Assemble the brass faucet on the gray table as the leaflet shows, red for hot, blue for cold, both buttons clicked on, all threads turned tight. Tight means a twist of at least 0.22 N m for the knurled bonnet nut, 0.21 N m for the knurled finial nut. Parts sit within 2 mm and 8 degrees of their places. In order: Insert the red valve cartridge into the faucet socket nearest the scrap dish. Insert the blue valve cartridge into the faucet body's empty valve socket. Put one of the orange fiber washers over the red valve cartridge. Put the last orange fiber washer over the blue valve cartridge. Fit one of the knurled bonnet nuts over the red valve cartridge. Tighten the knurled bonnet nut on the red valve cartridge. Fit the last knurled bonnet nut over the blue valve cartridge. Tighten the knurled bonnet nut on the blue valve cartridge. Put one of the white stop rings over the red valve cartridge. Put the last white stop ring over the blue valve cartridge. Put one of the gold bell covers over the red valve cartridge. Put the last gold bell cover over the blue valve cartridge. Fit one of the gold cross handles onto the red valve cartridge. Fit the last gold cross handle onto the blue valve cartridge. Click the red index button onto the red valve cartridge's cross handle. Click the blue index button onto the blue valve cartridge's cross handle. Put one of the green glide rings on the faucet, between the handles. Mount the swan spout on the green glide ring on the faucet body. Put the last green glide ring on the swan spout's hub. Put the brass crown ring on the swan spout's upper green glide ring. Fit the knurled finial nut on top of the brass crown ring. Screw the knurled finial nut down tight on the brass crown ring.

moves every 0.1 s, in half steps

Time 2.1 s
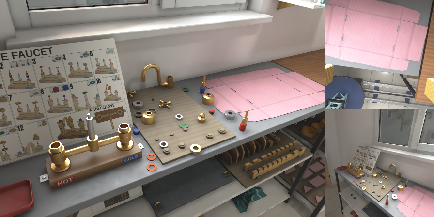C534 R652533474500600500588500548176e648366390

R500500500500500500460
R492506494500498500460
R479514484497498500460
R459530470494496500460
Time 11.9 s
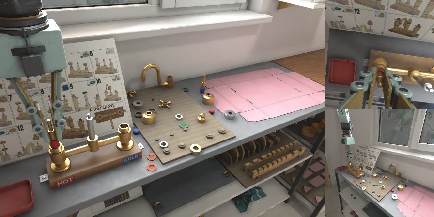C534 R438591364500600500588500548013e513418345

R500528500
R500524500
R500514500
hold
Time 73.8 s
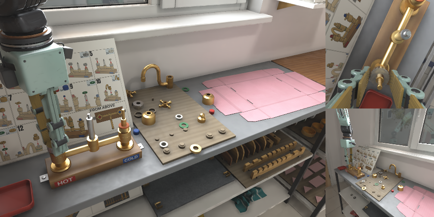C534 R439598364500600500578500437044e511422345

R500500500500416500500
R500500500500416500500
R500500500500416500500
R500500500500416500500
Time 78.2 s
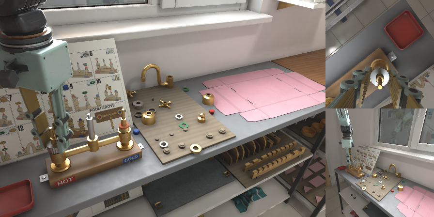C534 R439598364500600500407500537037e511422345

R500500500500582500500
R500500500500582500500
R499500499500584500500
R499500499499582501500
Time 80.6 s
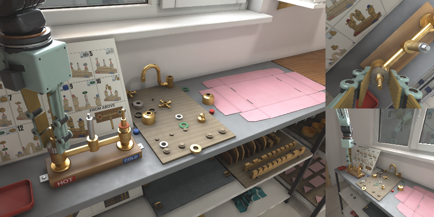C534 R439598364501600500591499459038e511422345

R500500500500530500500
R500500500500526500500
R500500500500522500500
R500500500500518500500
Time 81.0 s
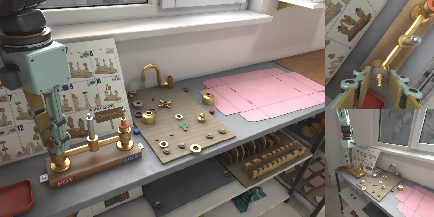C534 R439598364500600500584500445037e511422345

R500500500500512500500
hold
hold
R500500500500504500510
R500500500500504500507
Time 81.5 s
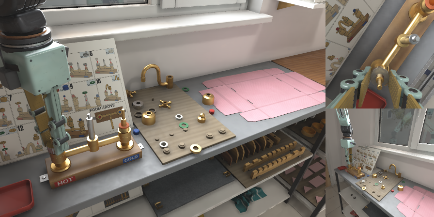C534 R439598364500600500582500443037e511422345

hold
hold
R500498500
R500482500
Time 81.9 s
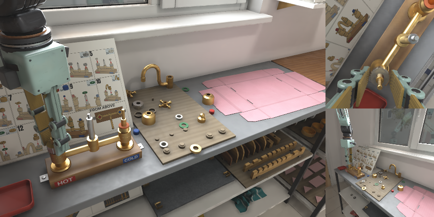C534 R439598364500600500581500442044e511422345

R500466500
R500452500
R500450500
R500448500
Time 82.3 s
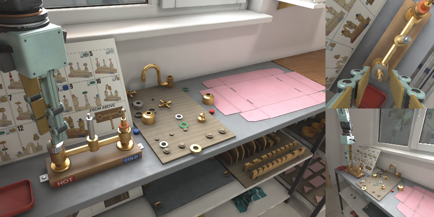C534 R439588364500600500581500442044e514416344

R501448501
R508454503
R520460511500496500500
R542462531500490500500
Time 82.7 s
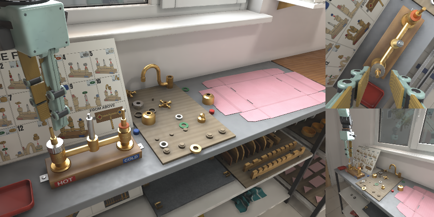C534 R441578366499600500582501443044e520409344

R558466553500482500504
R566476564500474500500
R563486564501466501500
R559494563503462500500
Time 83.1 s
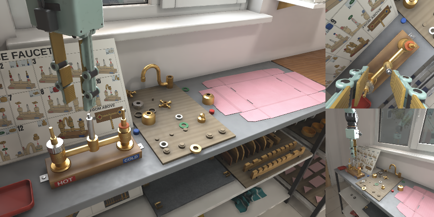C534 R455574379497600501592503462048e529401351

R553498560504462499500
R552502558504464499500
R552504558504464499500
R552504561504464499500
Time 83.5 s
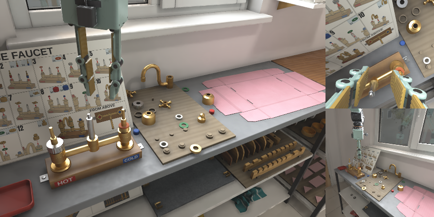C534 R466574391496600502599504489048e535397358

R549506561504462499500
R549510561504464499500
R549512561506464500500
R548514562506464500500
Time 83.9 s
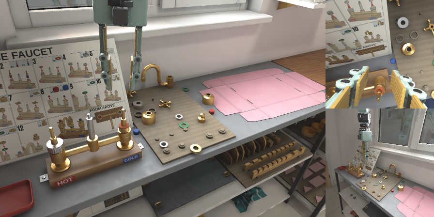C534 R476576404494600503599505516048e540396367

R545516562506464500500
R542518562506464500500
R541520564506464500500
R539524565507464499500
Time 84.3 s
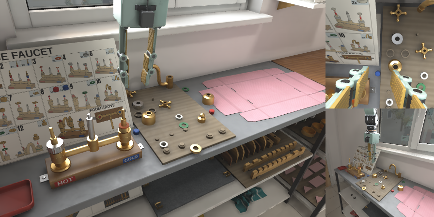C534 R485580418493600504591505542048e545397376

R536528565507462499500
R529532564507462499500
R522538565507464499500
R510548564507466499500
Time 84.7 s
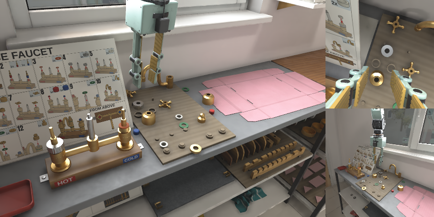C534 R490588431492599506576503565048e547402386

R498556561506470500500
R481566552506476500500
R473570541506482500500
R473562524506490500500
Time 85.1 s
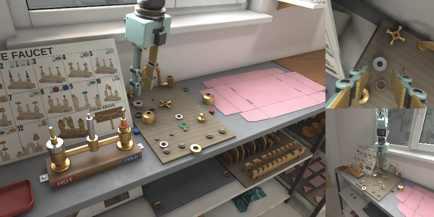C534 R487601441492599506563501577048e542415396

R480550514
R487536507
R493526501503500503500
R497514500
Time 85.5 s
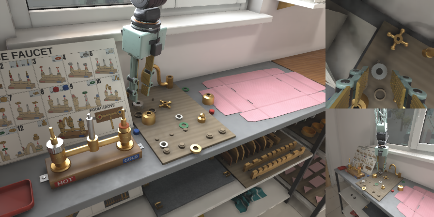C534 R484609443491599507563500578048e538422399

hold
hold
R499508499
R499518499
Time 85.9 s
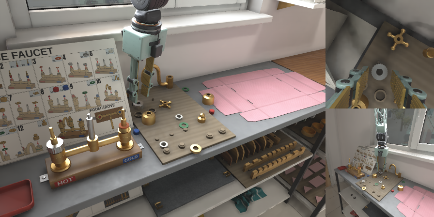C534 R484610443491599508563500578048e538423399

R497528500
R499532501501500501500
R497532503
R497526503
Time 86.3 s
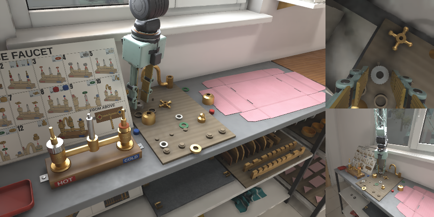C534 R484616443490599508563500578048e535428401

R499518501
R499512501
R499506501
hold
